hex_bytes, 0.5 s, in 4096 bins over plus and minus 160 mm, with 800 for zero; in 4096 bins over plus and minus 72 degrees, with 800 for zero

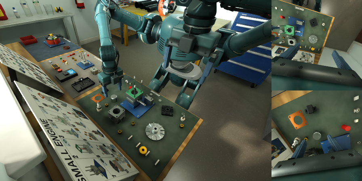R -108 457 505, 0 100 0, 76 0 65, 71. L 150 222 342, 0 100 0, 74 0 -67, 110. Base. Camera 528, 1 67 75, 100 -2 0

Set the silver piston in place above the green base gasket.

8057FE8367FF800867866800800800800800800000800800800
